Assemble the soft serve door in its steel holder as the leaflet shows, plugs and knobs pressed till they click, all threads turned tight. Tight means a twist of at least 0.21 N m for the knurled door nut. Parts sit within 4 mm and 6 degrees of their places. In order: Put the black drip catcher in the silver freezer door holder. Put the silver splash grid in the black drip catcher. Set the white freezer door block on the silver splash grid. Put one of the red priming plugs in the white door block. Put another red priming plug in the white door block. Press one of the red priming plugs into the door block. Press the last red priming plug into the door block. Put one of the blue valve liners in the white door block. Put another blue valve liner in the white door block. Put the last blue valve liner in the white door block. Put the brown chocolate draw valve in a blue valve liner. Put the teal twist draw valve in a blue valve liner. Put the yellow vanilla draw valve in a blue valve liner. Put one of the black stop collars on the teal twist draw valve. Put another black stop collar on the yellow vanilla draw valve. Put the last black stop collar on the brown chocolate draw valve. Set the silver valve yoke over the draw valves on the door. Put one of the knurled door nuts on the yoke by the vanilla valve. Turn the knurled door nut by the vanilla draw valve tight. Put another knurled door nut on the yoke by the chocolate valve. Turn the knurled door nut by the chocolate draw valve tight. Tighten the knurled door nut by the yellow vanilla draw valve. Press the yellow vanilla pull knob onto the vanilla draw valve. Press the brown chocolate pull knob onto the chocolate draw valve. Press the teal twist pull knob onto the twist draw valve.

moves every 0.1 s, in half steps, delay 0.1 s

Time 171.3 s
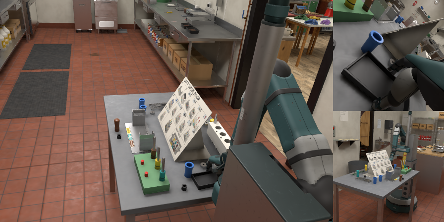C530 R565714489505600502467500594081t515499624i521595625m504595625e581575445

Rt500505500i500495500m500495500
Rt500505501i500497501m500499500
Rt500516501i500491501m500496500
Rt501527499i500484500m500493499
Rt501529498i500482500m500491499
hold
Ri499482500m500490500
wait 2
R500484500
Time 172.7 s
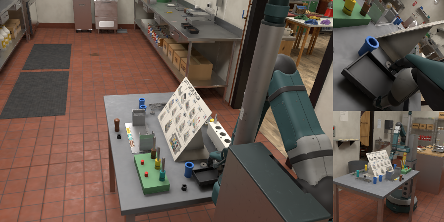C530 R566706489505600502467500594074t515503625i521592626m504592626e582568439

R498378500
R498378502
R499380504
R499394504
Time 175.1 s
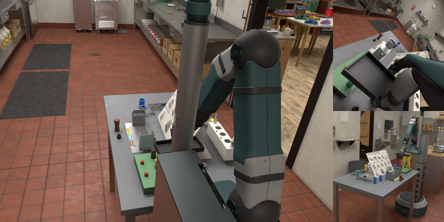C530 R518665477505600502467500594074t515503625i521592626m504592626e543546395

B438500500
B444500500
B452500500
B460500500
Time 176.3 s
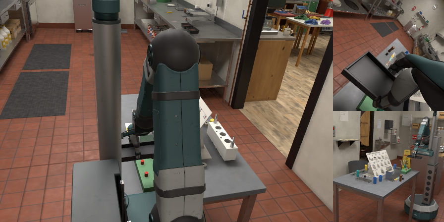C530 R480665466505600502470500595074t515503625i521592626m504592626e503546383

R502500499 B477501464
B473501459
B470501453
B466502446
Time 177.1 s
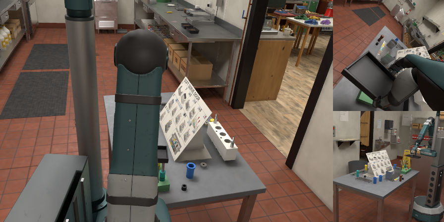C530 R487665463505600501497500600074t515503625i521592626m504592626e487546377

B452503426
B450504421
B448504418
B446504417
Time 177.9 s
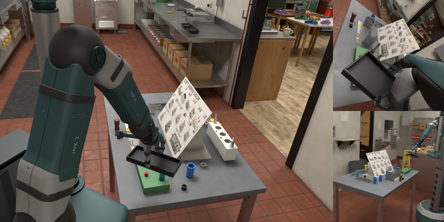C530 R498665454505600498543500590074t515503625i521592626m504592626e458546378

B446505417
B446505417
B447505419
B449504422
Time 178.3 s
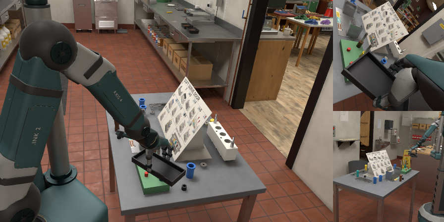C530 R501665447504600497565500576074t515503625i521592626m504592626e444546383

B451504425
B453504427
B456504431
B459503436
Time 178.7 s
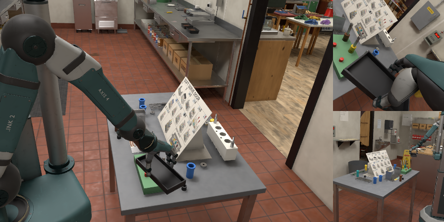C530 R503665440504600496580500559074t515503625i521592626m504592626e432546392

B462503442
B464503446
B468502452
B472502459
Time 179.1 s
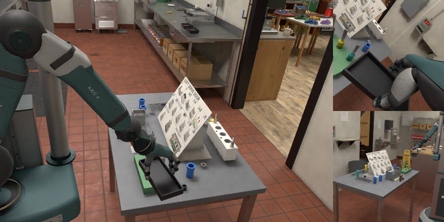C530 R503665435503600495590500543074t515503625i521592626m504592626e424546400

R500502500 B476502465
B480502471
B484501478
R500500500 B488501484
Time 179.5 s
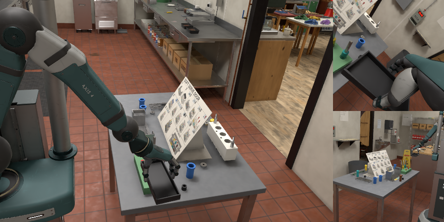C530 R502665431502600495595500533074t515503625i521592626m504592626e420546406

R500500500 B492501490
B497501495
hold
hold
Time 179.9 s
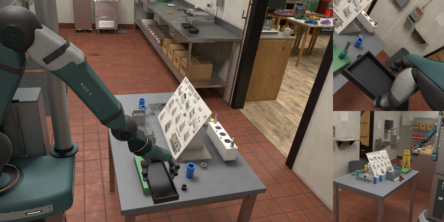C530 R502665432502600495595500530074t515503625i521592626m504592626e419546409

hold
hold
hold
hold
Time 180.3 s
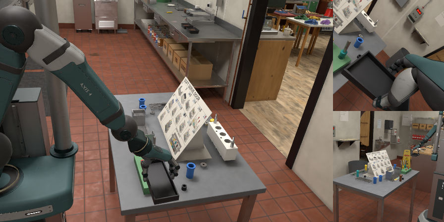C530 R502665431502600495595500530074t515503625i521592626m504592626e419546409

hold
hold
B500500500
B497500501
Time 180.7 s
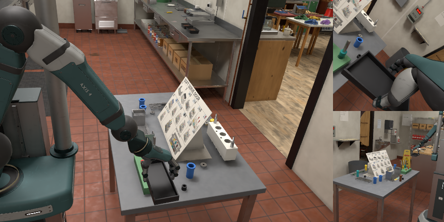C530 R502665431502600495596500529074t515503625i521592626m504592626e419546408

B490500502
B482500504
B474500509
B467499512
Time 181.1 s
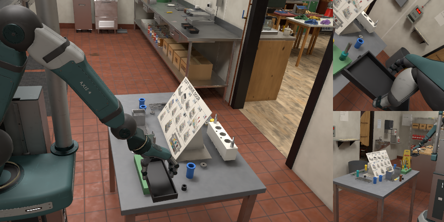C530 R501665435502600495596500529074t515503625i521592626m504592626e418546412

B459499514
B453499514
B447498514
B442498515
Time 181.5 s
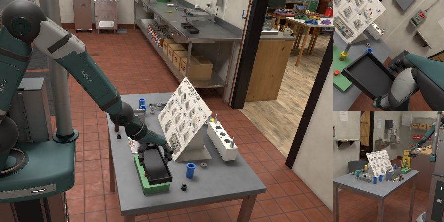C530 R496665455502600495595500530074t515503625i521592626m504592626e414546429

B437498513
B433498512
B431498512
B428498511
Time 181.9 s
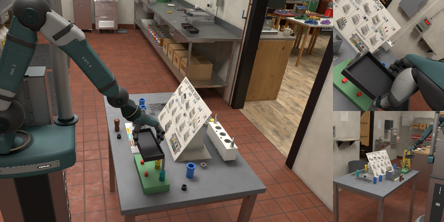C530 R489665485502600495594500534074t515503625i521592626m504592626e408546455

B427498510
B426498509
B427498508
B429498507
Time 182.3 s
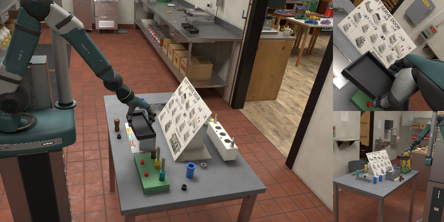C530 R479665519502600495593500537074t515503625i521592626m504592626e399546486

B431498507
B434498506
B438499505
B442499504
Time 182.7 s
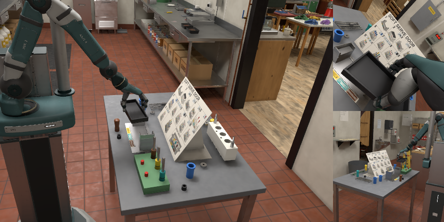C530 R469665549502600495592500539074t515503625i521592626m504592626e390546515

B448499505
B454499505
B461499503
B468499503
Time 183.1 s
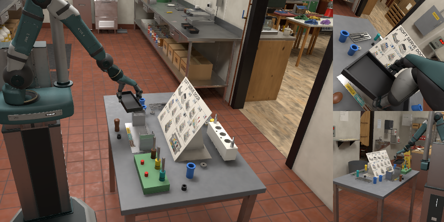C530 R461665571503600495591500541074t515503625i521592626m504592626e382546536

B475499501
B483499500
B491499499
hold
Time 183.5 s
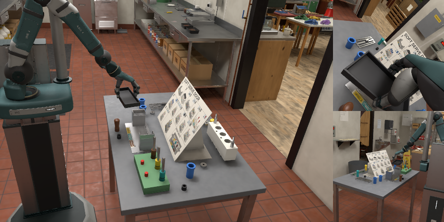C530 R457665581503600495591500541074t515503625i521592626m504592626e378546547

hold
hold
hold
hold
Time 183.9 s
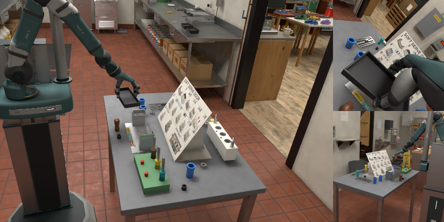C530 R457665580503600495591500541074t515503625i521592626m504592626e378546548

hold
hold
hold
R513514490500504500500 B500500500
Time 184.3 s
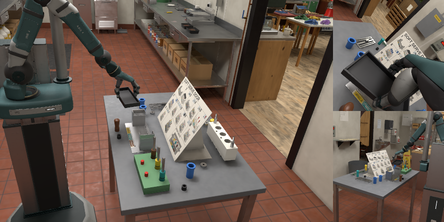C530 R457665581503600495591500541074t515503625i521592626m504592626e378546548

R530530478500508500500
R554552463500512502500
R571568451500516502500
R572574447500518502500
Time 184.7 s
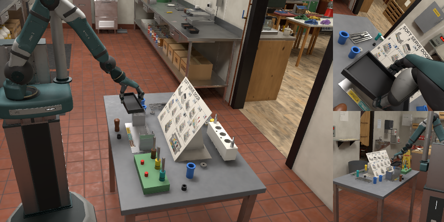C530 R465673576501600495594501535074t515503625i521592626m504592626e385549549

R563568452500514500500
R540552467500510498500
R520536482
R507518491
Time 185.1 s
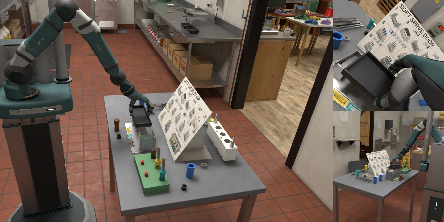C530 R476685568500600496596501527074t515503625i521592626m504592626e401559548

hold
hold
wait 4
R500500498
hold
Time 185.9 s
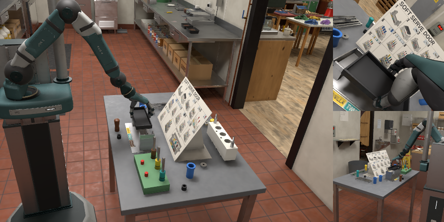C530 R477687567500600495596501527074t515503625i521592626m504592626e403560548

R500500500
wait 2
R500504500
R498508500
R498512500
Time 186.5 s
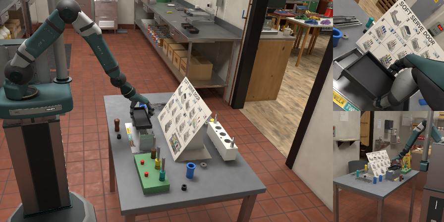C530 R477687567500600495596501527074t515503625i521592626m504592626e403561548

R498512500
R500512500
R500512500
R500512500
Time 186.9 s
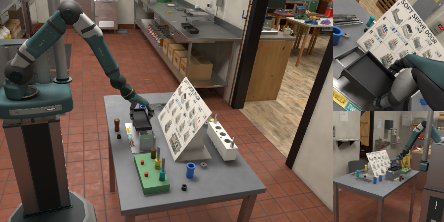C530 R477689567500600495596501527074t515503625i521592626m504592626e404562549

R500512498
R498512498
R498512500
R500512500
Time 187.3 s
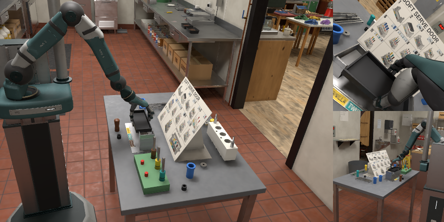C530 R477692567500600495596501527074t515503625i521592626m504592626e406563549

R500512500
R500512500
R498514500
R498514500
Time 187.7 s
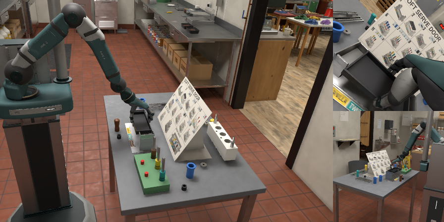C530 R477694567500600495596501527074t515503625i521592626m504592626e407565549

R500512500
R500510500
R500512500
R498512500
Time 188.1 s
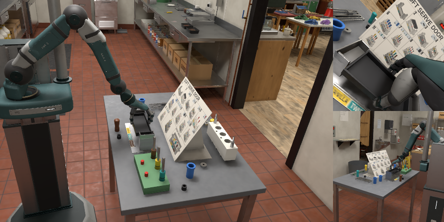C530 R477696567500600495596501527074t515503625i521592626m504592626e409566550

R498512500
R500512500
R500512500
R500512500
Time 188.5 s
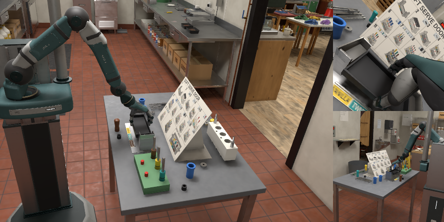C530 R477699567500600495596501527074t515503625i521592626m504592626e410568550

R500512500
R500512498
R500512498
R500512500
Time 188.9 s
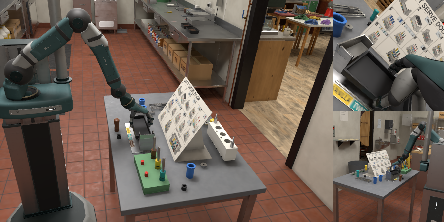C530 R477701567500600495596501527074t515503625i521592626m504592626e412570550

R498512500
R498512500
R500512500
R500512500
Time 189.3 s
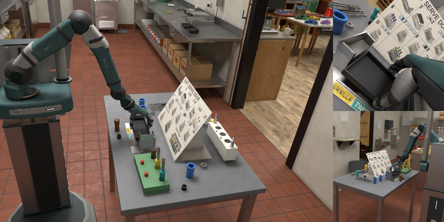C530 R477704567500600495596501527074t515503625i521592626m504592626e413571550

R500512500
R498514500
R498514500
R500512500
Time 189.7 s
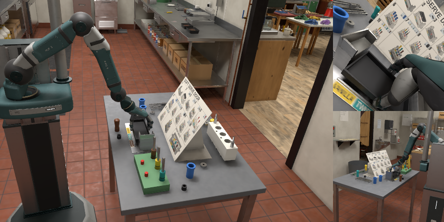C530 R477706567500600495596501527074t515503625i521592626m504592626e415573551

R500510500
R500512500
R500512500
R500512500
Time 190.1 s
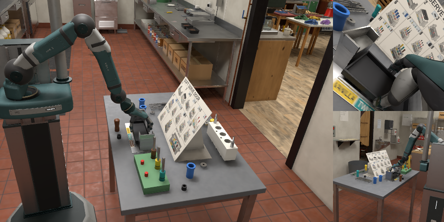C530 R477709567500600495596501527074t515503625i521592626m504592626e416575551

R500512500
R500512500
R498512498
R498512498
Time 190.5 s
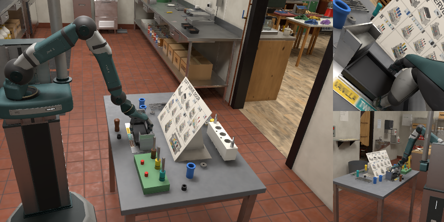C530 R477711567500600495596501527074t515503625i521592626m504592626e417577551

R498512500
R500510500
hold
hold
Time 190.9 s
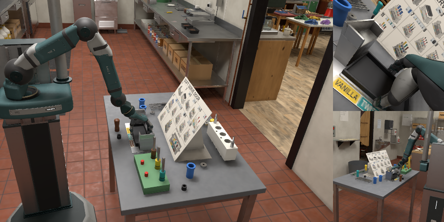C530 R477713567501600495596501527074t515503625i521592626m504592626e418578551

Rt500520499i500486500m500493499
Rt500507500i500495500m500498500
Rt500499500i500501500m500501500
R498504500t500497500i500503500m500503500
Rt500496500i500505500m500505500
Rt500490499i500507500m500510500
Rt500492500i500507500m500507500
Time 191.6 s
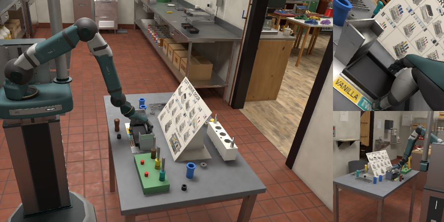C530 R477713567500600495596501527084t515498624i521597625m504597625e418579551

hold
hold
hold
R500498500
R498484500
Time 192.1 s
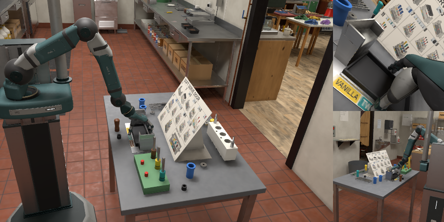C530 R477713567500600495596501527096t515491624i521603625m504603625e418579551

R495466505t500507500i500496500m500494500
R478440515500496500500t500513500i500490500m500488500
R459420527500492500500t500512500i500489500m500488500
R444408537500490500500t500511500i500490500m500488500
